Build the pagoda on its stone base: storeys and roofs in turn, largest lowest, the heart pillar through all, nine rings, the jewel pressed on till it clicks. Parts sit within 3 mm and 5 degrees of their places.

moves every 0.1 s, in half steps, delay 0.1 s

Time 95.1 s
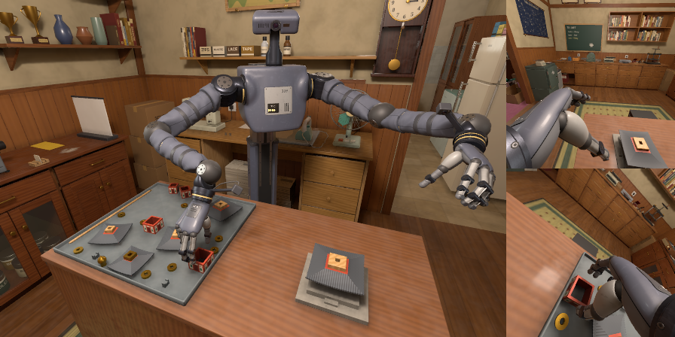C525 R459629389500600500461500408067t515506625i524588626m506588625r490540566l478539559e412566469 L604570374433571478498528596096t515512623i521394624m504394625r487393622l472396602e618555483

R502530500
R502524500
R500516500e502500498
hold
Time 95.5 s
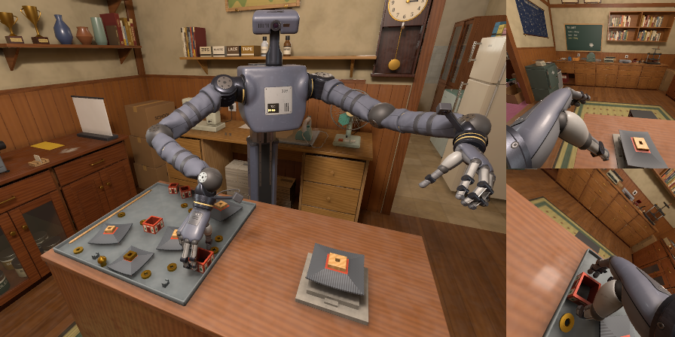C525 R459634389500600500461500408067t515506625i524588626m506588625r490540566l478539559e413568468 L604570374433571478498528596096t515512623i521394624m504394625r487393622l472396602e618555483

hold
hold
Rt500503500i500497500m500496500
Rt500511500i500490500m500488500
Rt500511500i500490500m500488500
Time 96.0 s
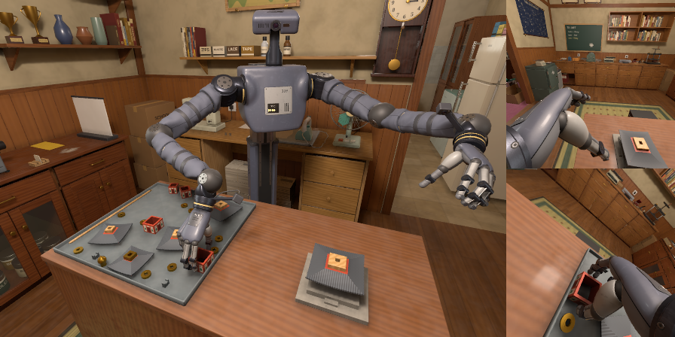C525 R459634389500600500461500408054t515512625i524582626m506580626r490540566l478539559e413568468 L604570374433571478498528596096t515512623i521394624m504394625r487393622l472396602e618555483

Rt500510500i500490500m500495500
Rt500498500
Rt500505499i500497499m500496499
Rt501514498i499495499m500492498r500500497l501500497
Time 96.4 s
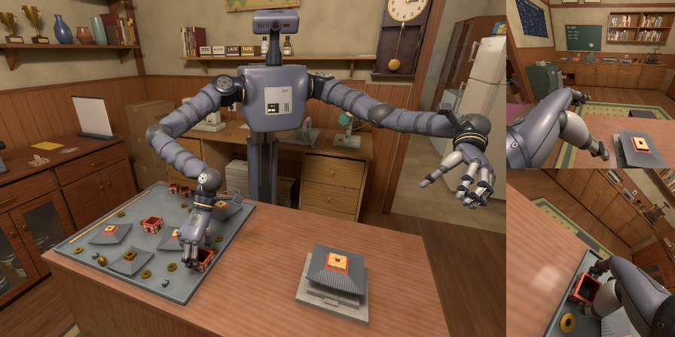C525 R459634389500600500461500408051t515512624i524578626m506578625r490540566l478539559e413568468 L604570374433571478498528596096t515512623i521394624m504394625r487393622l472396602e618555483

Rt502522496i499493498m500490497
R500498500t501521497i499492499r500500497
R502482500t501521497i499489499m500488498r500500497l501500498
R506464498l501500498
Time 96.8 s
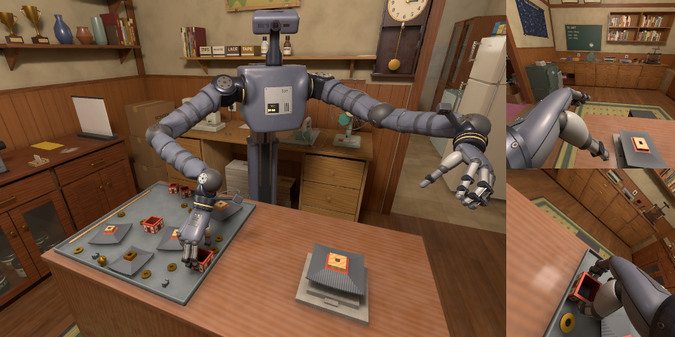C525 R460632389500600500461500408049t516514624i524578625m507578625r490540562l479539556e413567468 L604570374433571478498528596096t515512623i521394624m504394625r487393622l472396602e618555483

R524450494r500500497l500500498
R548442492t501522496m499489497r500500497l500500498
R574444487
R594450481r500501498l500501498
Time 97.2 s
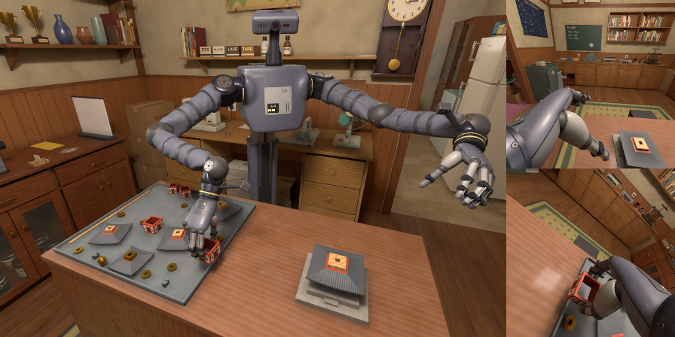C525 R469621387500600500461500408049t515513624i523577626m506577626r491540559l479539554e418567463 L604570374433571478498528596096t515512623i521394624m504394625r487393622l472396602e618555483

R608456477e578504445
R614464475500498500500e588500445
R618470477t501521496r499501499l500501499e598500449
R618474477e604498455
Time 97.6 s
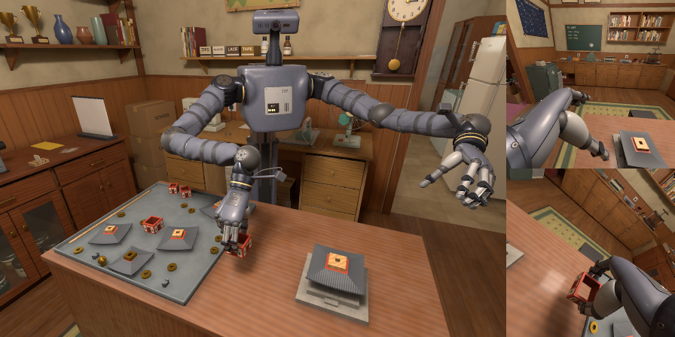C525 R498612381500600500462500408049t515513624i523577626m506577626r490541557l479541552e437567452 L604570374433571478498528596096t515512623i521394624m504394625r487393622l472396602e618554483

R618478477e608494461
R618482477500498500500r500501499l500501499e612490469
R620484475e618484477
R620486477
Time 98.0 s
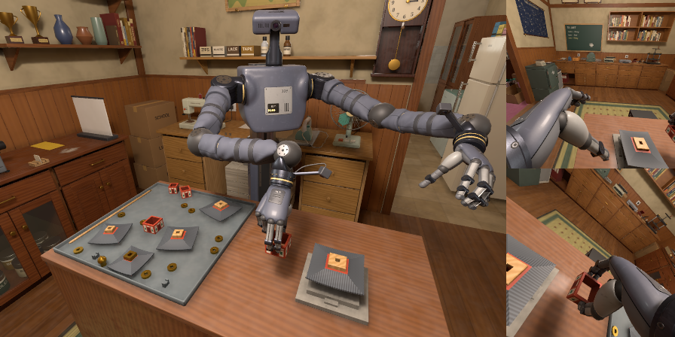C525 R521608377500600501462501407049t515513624i523577626m506577626r490542556l478542551e463565444 L604570374433571478498528596096t515512623i521394624m504394625r487393622l472396602e618555483

R614490479498498500500
R606496479
R590502481
R570506486e594468517
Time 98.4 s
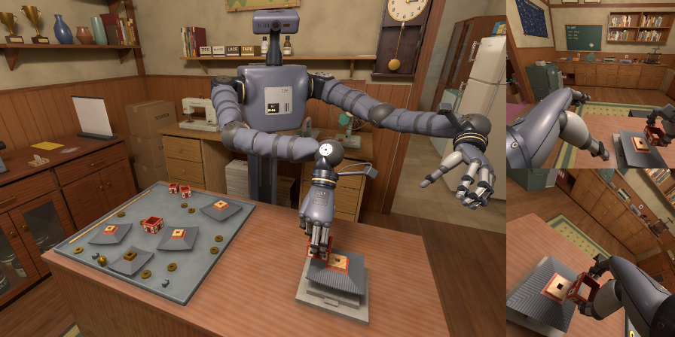C525 R545607372499600501463501407049t515513624i523577626m506577626r490542556l478542551e490559446 L604570374433571478498528596096t515512623i521394624m504394625r487393622l472396602e618555483

R544512490e566470512
R524516494e540482510
R508512496
hold
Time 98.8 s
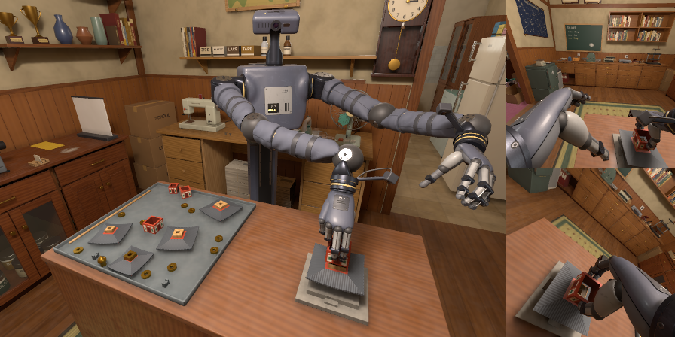C525 R552610371500600500463500407049t515513624i523577626m506577626r490542556l478542551e501555449 L604570374433571478498528596096t515512623i521394624m504394625r487393622l472396602e618555483

hold
hold
hold
R502502500500498502500
R502506498
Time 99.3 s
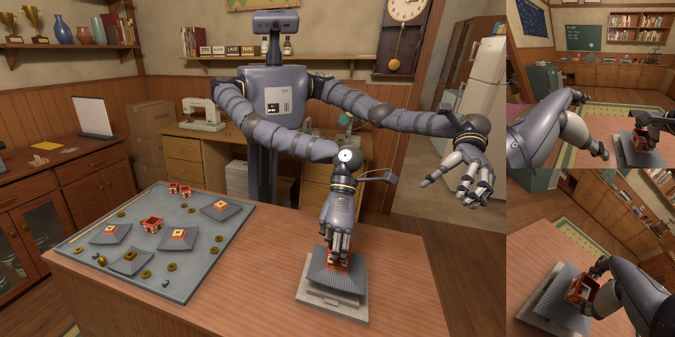C525 R552610371500600500463500407049t515513624i523577626m506577626r490542556l478542551e501555449 L604570374433571478498528596096t515512623i521394624m504394625r487393622l472396602e618555483

R500506500500498502500e506496500
R500508500e502494500
R500508500e504496500
R500508500t500522497r500501499
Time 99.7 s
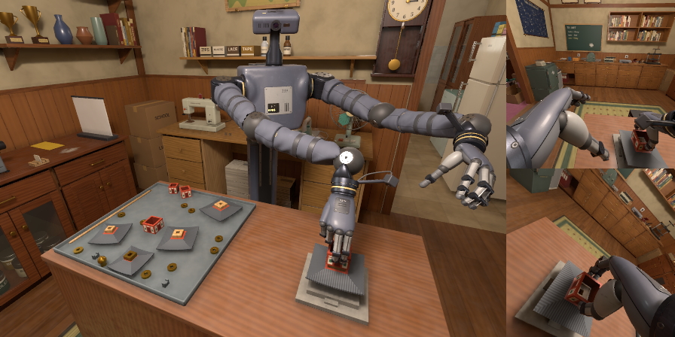C525 R552612371498600500464499407049t515513624i523577626m506577626r490542556l478542551e502554449 L604570374433571478498528596096t515512623i521394624m504394625r487393622l472396602e618555483

R500508500
R500510500
R500510500
R500510502
